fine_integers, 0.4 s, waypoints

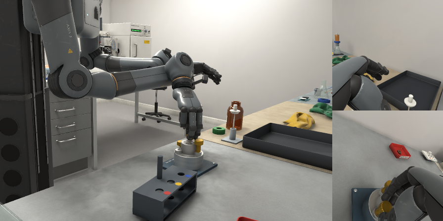R 453 -161 95, 1 0 -100, 18 -98 0, 21, tips 14 28 123, 25 64 124, 6 67 124, -13 41 59. L 542 152 216, 43 -64 -64, -90 -29 -32, 96, tips 17 13 122, 29 -106 123, 6 -107 125, -18 -107 121. Base. Camera 342 -971 337, 4 98 -21, 100 -3 4
45315,-16108,9480,31260,2775,146,2052,1448,2811,12323,2503,6368,12447,560,6657,12447,-1329,4061,5937,54156,15212,21557,20184,-17192,12047,9600,1684,1263,12196,2906,-10595,12350,560,-10687,12460,-1799,-10704,12098,0,0,0

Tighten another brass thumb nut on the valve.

45281,-16074,10454,31010,5110,73,3562,1524,2063,12362,2620,7322,12466,560,7257,12447,-1329,4059,6455,54142,15198,21566,20186,-17194,12049,9600,1683,1261,12197,2905,-10594,12350,560,-10686,12460,-1800,-10705,12098,-11,0,-5
